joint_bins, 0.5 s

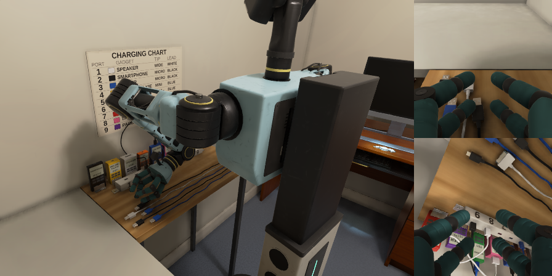R joints 100 73 -111 136 75 -58 -67, 406 -176 135, 30 28 -91, -69 72 0, 27, tips 19 -22 131, 19 22 131, -19 18 131, -19 -18 131. L joints 91 11 -139 102 91 -108 -81, 328 266 49, -13 91 -40, 99 14 -1, 17, tips 18 16 131, 19 -17 131, -19 -16 131, -19 16 131. Torso joints 692. Base. Camera -322 557 579, 68 -60 -42, -65 -76 5

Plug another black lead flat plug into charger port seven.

129 128 129 129 129 127 128 63 128 128 128 128 128 128 128 128 128 128 128 128 117 124 127 106 140 133 132 38 128 128 128 128 128 128 128 128 128 128 128 128 127 128 128 128
